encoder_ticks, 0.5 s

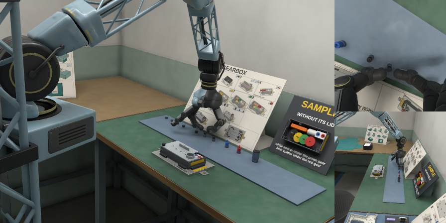R joints 24 55 24 89 -30 42 -85, 797 -101 35, 0 0 -100, -15 99 0, 13, tips 0 -20 157, 30 125 157, 0 17 160, -30 124 157. Torso joints 539. Camera -465 -759 579, 79 53 -32, 57 -82 5
2315,2677,2316,3063,1709,2520,1080,13,0,-20,157,30,125,157,0,17,160,-30,124,157,539

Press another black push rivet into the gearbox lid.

2312,2686,2311,3060,1706,2513,1083,12,0,-18,158,30,124,157,0,16,160,-30,124,158,539
